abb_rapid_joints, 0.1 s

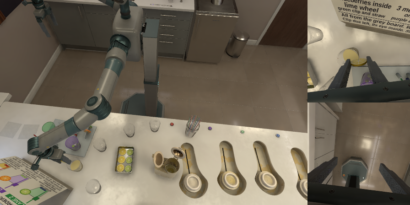R joints 112 12 -90 79 -70 98 -112, 621 1 396, 0 0 -100, 0 -100 0, 128. L joints 34 97 -55 67 100 -79 -120, 316 859 125, -11 0 -99, 99 -2 -11, 48. Torso joints 846. Base. Camera -222 1100 1202, 4 -55 -83, -100 -9 1
T_ROB_R: MoveAbsJ [111.8,12.3,-90.4,79.3,-69.8,97.9,-111.7], vmax, fine, tool0;
T_ROB_R: g_MoveTo 128.0;
T_ROB_L: MoveAbsJ [34.2,96.8,-54.5,67.4,100.0,-79.1,-119.7], vmax, fine, tool0;
T_ROB_L: g_MoveTo 48.3;
Set_torso [846.1];
Set_base [0.0,0.0,0.0];

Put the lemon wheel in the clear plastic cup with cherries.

T_ROB_L: MoveAbsJ [33.3,96.1,-56.2,67.1,100.8,-76.4,-119.8], vmax, fine, tool0;
T_ROB_L: g_MoveTo 46.6;
